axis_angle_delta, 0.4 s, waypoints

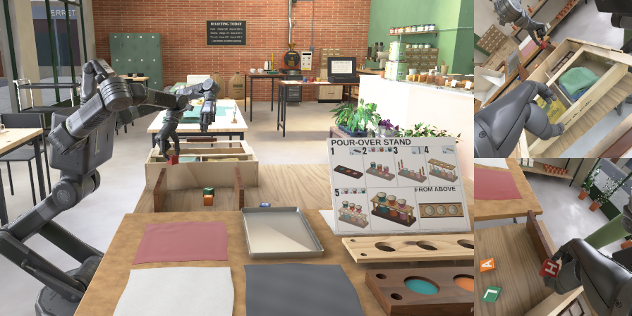R 464 -142 973, 25 -1 -97, -62 -77 -15, 17, tips 16 25 124, 16 70 125, 6 45 63, -10 43 56, -22 42 50. L 517 291 1001, 0 0 -100, 1 100 0, 50, tips 15 -14 124, 23 -79 125, 6 -79 125, -10 -40 66, -21 -39 60. Base. Camera 899 -1699 1391, -11 96 -26, 99 11 0

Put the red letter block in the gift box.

right position: 2.2 10.5 -0.4; rotation: 0.00 -0.02 -1.00 26.8; gripper: 0.2; thumb: 0.2 2.1 -0.6; index: 0.3 -2.2 -0.7; middle: 0.0 -0.1 0.1; ring: 0.0 0.0 0.0; little: 0.0 0.0 0.0
left position: 0.0 0.0 0.0; thumb: 0.0 0.0 0.0; index: 0.0 0.0 0.0; middle: 0.0 0.0 0.0; ring: 0.0 0.0 0.0; little: 0.0 0.0 0.0
